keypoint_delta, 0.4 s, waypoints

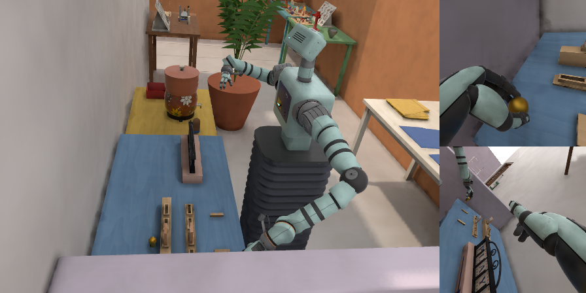R 91 790 1730, -13 85 -52, -20 -53 -82, 0, tips 54 80 67, 19 68 88, 4 71 93. L 160 1019 824, -45 83 33, 59 0 81, 23, tips 12 -20 104, 18 -56 105, 3 -56 105. Base. Camera 1113, 5 55 83, 100 -9 0

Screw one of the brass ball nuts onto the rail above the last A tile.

R500500501t501500500i500500500m500500500 L458449627506500500517499528t503478493i499515495m500507498 B500500500
